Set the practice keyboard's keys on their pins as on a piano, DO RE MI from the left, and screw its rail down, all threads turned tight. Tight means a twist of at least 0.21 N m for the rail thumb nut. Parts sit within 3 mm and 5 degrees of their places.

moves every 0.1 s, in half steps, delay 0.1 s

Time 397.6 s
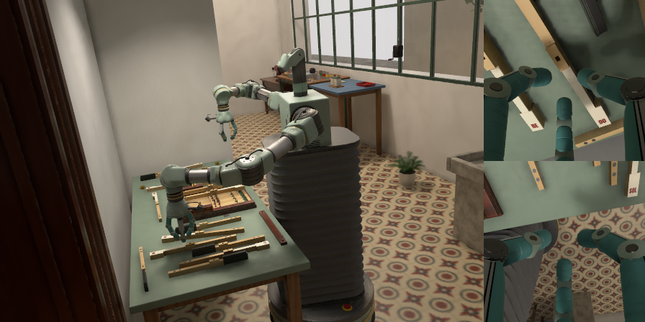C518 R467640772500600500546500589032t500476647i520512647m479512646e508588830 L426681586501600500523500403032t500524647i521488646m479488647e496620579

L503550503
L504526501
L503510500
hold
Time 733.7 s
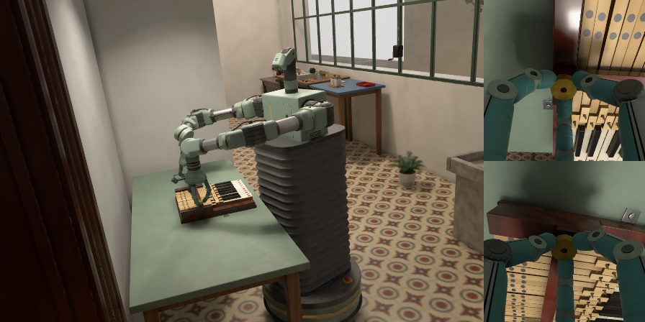C518 R421674714500600500598500481020t500482644i516509644m486510644e431612784 L436673650500600500434500575021t500518647i516491646m483490646e504601631

R503496500500654500500 L507496498500652500500
R503496500500654500500e508546491 L507496498500652500500
R503496500500654500500 L507496498500654500500e495500506
R503496500500654500500 L505496497500654500500
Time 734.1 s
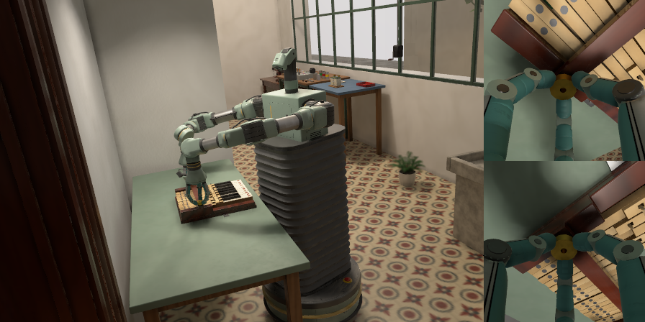C518 R421674714500600500550500413020t500482644i515509644m485510644e432618784 L437673650500600500513500599021t500517646i516491646m483490646e504599631

R503496500502654501500t500521488i475486483m525480479 L504496498500654500500t500488494i485509492m513506494
R503496500502628501500t500515492i481489489m518483486 L504496498500628500500
R503496500500582500500 L504496498500582500500
Rt500516492
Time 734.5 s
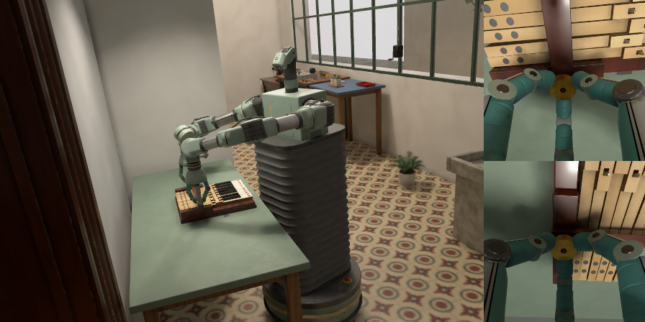C518 R421674714500600500468500405020t500482644i515509644m485509644e433625783 L437673650500600500583500556021t500517646i516490646m483490646e504598632

Ri482490490
hold
Rt500519490i478488487m522483483
Rt500516492i482490490m519486487 Lt500491496i488507494m510504496
Rt500505497i494496497m507495496 Lt500497499i496503499m504501499
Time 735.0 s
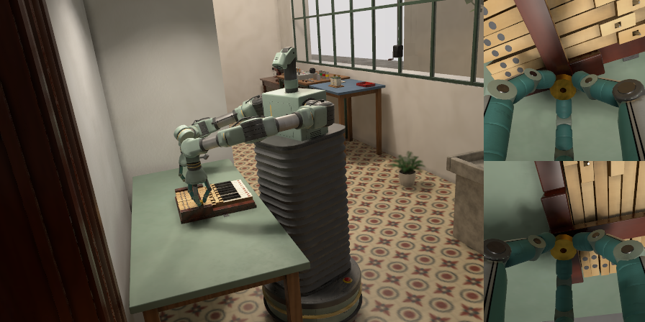C518 R421674714500600500453500412022t500481644i516509645m484509645e434626783 L437673650500600500591500542023t500518647i517490647m483489647e504598632

Rt500499500i501500500m499500500 Lt500501500i501500500m499500500
Rt500498500i502501500m498501500 Lt500502500i502499500m498499500
Rt500497500i502502500m497501500 Lt500503499i503498499m497498499
R503496500t500497500i502502500 Lt500504500i503498500m496498500
Lt500508500i506496500m495497500
Ri503501500m498501500 Li505497500
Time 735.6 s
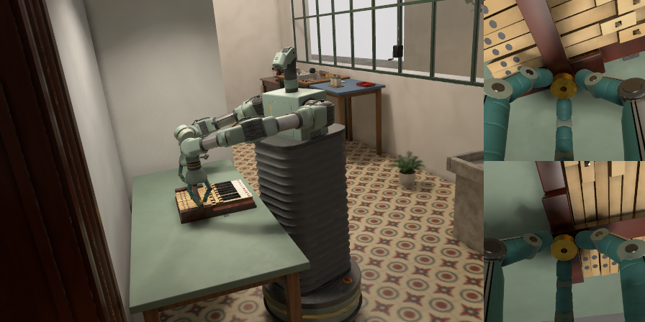C518 R421674714500600500453500412028t500477645i519511645m481511645e434626783 L437673649500600500591500542030t500522647i520489647m479488646e504598632

Rt500498501i503502501m497502501
Rt500497501i504502501m496503501
R503498500500492500500t500496501 L504498501500492500500
R503498500500452500500t500497501m498502501 L503498500499454502500
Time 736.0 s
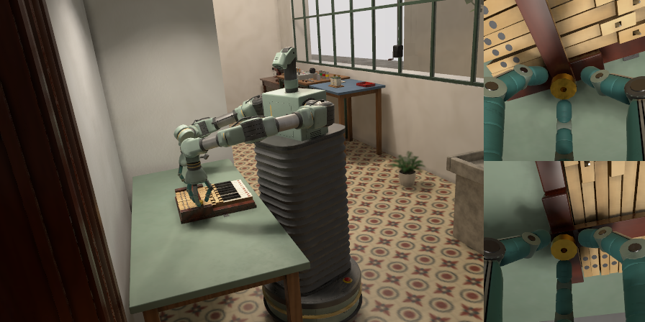C518 R421673714500600500454500411036t500474646i523513646m477513645e433626783 L437673650500600500591500542040t500528647i524486647m476486646e504598632

R503496500502406501500m498501501 L503496500499406502500
R503496500502370501500 L503496500500370500500
R503496500500354500500i501500500 L504496498500352500500
R503496500500350500500 L504498498500348500500
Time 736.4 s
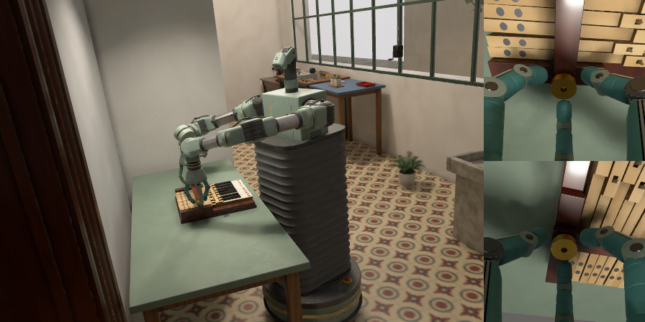C518 R421673714500600500502500400039t500472646i523514646m476514646e433623783 L437673650500600500560500580040t500528647i524486647m476486646e504598632

R503496500500348500500 L504498501500348500500
R503496500500348500500 L504498501500348500500
R503496500500348500500 L504498501499346502500e500520500
R503498500500348500500 L503498500499346502500
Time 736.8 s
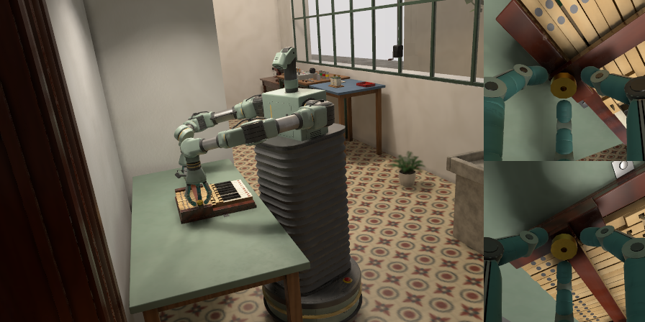C518 R421673714500600500576500435039t500472646i524514646m476514646e431616784 L437673650501600500479500598040t500528647i524486647m476486646e504600632

R503498500500346500500 L503498500499346502500
R503496500500346500500 L503496500500346500500
R503496500500346500500 L506496500500346500500
R503496500500348500500 L506496500500346500500
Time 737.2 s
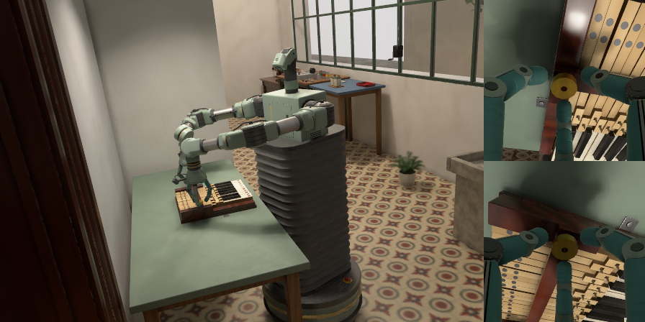C518 R421674714500600500599500516039t500472646i524514646m476514646e431611784 L437673650500600500412500547040t500528647i524486647m476486646e504602631

R503496500500348500500 L504498501500348500500e499522504
R503496500500348500500 L503498500500348500500
R503496500500348500500 L503498500499348502500
R503498500500348500500 L504498498499346502500
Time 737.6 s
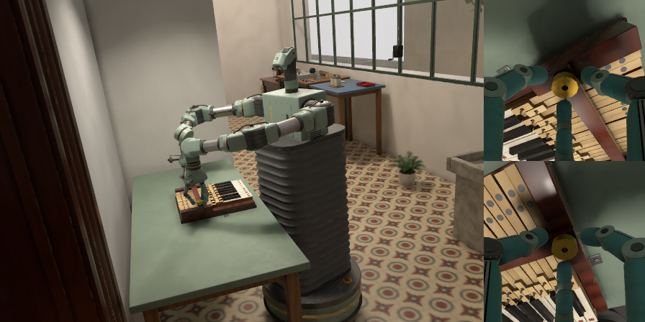C518 R421673714500600500553500585039t500472646i524514646m476514646e430606784 L437673650500600500406500465040t500528647i524486647m476486646e505605631

R503498500500348500500 L504498501499346502500
R503496500500346500500 L504496501500346500500e500528506
R503496500500346500500 L504498501500346500500
R503496500500346500500 L503496500500346500500
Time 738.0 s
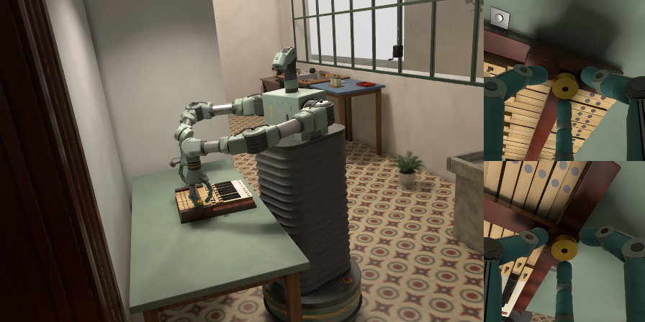C518 R421674714500600500471500596039t500472646i524514646m476514646e430601783 L437673650500600500466500406040t500528647i524486647m476486646e505608630

R503496500500348500500 L503498500500348500500
R503496500500348500500 L503496500500348500500
R503496500500348500500 L504498498500348500500
R503498500500346500500 L504498498500346500500
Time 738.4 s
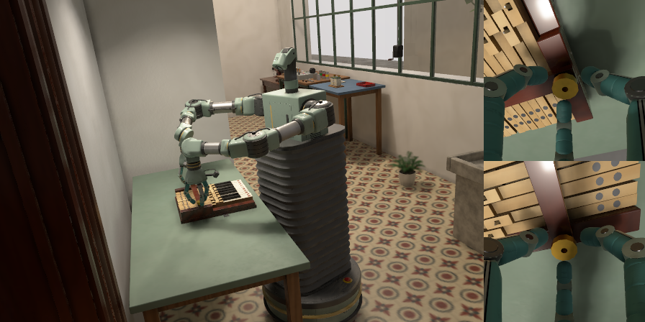C518 R421673714500600500405500531039t500472646i524514646m476514646e430596782 L437673650500600500558500418040t500528647i524486647m476486646e505613631

R503498500500354500500t500503500i497499500m503498500 L504498501500354500500t500495500i497502500m503502500
R504498498500394500500t500511500i491495500m509495500 L504496501499394502500t500489500i490506500m509506500
Rt500507498i492495497m509495497 Lt500492498i491505497m509505497
R503496500500478500500t500501500i499499500m502499500 L503496500499478502500t500498500i498501500m501501500
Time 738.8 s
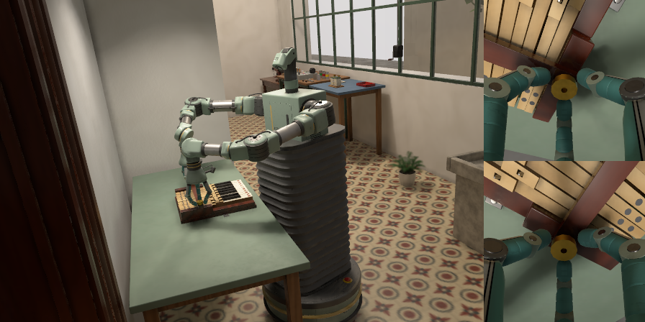C518 R421674714500600500405500468029t500478646i520511646m480511647e430594781 L437673650500600500595500468028t500521647i520489647m480489647e505615631

Rt500499501i497498501m499500501 Lt500498499i498501499m502501499
Rt500509497i489494496m512493495 Lt500488495i486508493m514509493
Rt500521490i475486485m525485484 Lt500478489i474515484m526515484
Rt500524487i472484480m529484480 Li476514485m524514485
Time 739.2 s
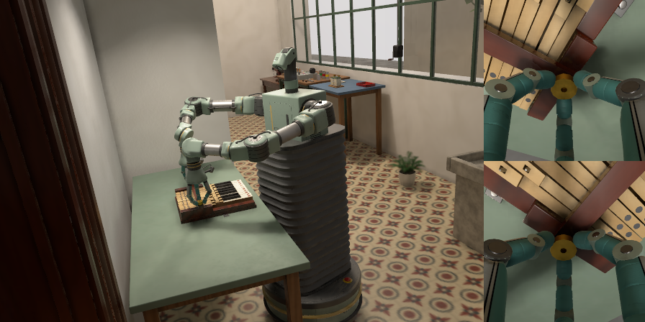C518 R421674714500600500407500463021t500481646i516509646m484509646e430593781 L437673650500600500596500474021t500518646i516491645m483491645e505616631

R504496501500508500500t500517491i479488486m521488486 L503496500500508500500t500481490i478512486m522513486
R504496501500548500500t500516492i480489487m520488488 L504496501500548500500t500482491i479512487m521512487
R503496500500594500500t500515493i480489488m519488488 L504496501500594500500t500483492i480511488m521511488
R503496500500632500500i480490488 L504496501500632500500
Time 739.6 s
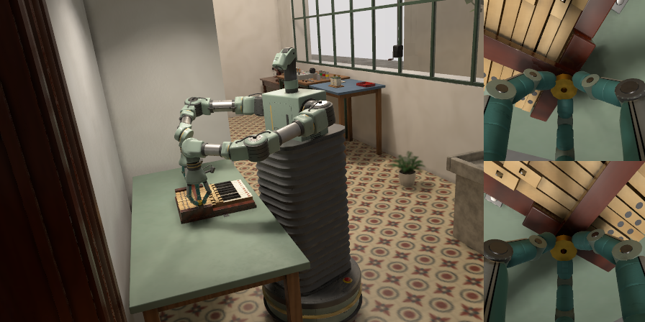C518 R421674714500600500403500475021t500482645i516509645m484510645e430594781 L437674650500600499592500462021t500518646i515490645m483492645e505615631

R503496500500648500500 L503496500500648500500t500484492i482513489m521509489
R504496501500652500500m519488489 L504496501501652498500t500483492i481513488m522509488e495484506
R504496501500652500500t500517491i478488486m521486486 L504496501501652498500
R506496500500654500500t500519490i476487484m524485484 L504496501501652498500t500482490i479514486m524510486
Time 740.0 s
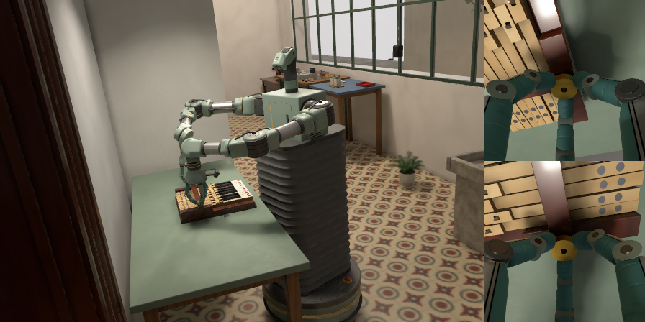C518 R420674714500600500415500553021t500482645i516509645m484510645e430597782 L437674649500600499536499407021t500518646i515490645m483492645e505612630

R506496500500654500500t500521488i473486481m526484481 L504496501502654501500t500480489i477515484m526511484
R506496500500654500500t500519490i476487484m523485484 L504496501502654501500t500479489i477516484m527511484
R506494500500652500500t500520489i474486482m525483482 L506496502502654501500m526511484
R504494498502652501500i473486481 L506496502500654500500
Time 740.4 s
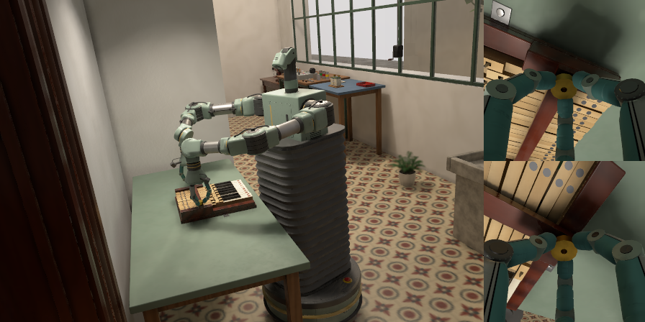C518 R420674714500600500485500599020t500482645i516509645m485510645e430601783 L437674649500600500453500412020t500518646i516491645m484492645e505608630

R504496498500654500500 L506496502500654500500
R504494498500654500500 L506496502500654500500t500480489m525510485
R504496498500654500500 L507496501500652500500
R504494498500652500500 L507496501500652500500
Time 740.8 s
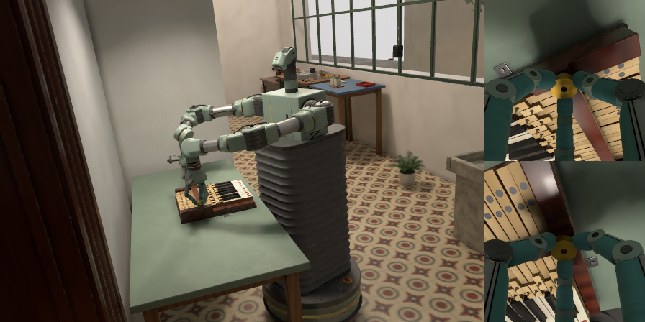C518 R420674714500600500565500576020t500482645i516509645m484510645e430605784 L437674650500600500403500478020t500518646i516491645m484491645e505605630

R504494498502652501500 L506496500500654500500
R504494498502654501500 L506496500500654500500
R503496497502654501500 L506496500500654500500e494494508
R503496497499654502500 L506496500500652500500
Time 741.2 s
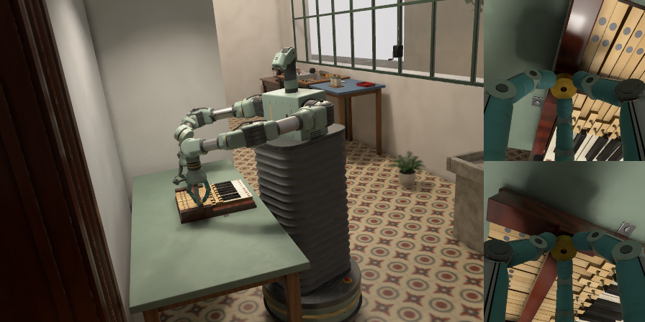C518 R421674715500600500600500501020t500482645i516509645m484510645e431610784 L437674650500600500419500559020t500518646i516491645m484491645e504602631

R503496497499654502500 L506496500500654500500
R503494497499652502500 L506496500500654500500i477514485m524510486
R501494498500652500500 L506496500500654500500
R501494498500652500500 L506496500500652500500
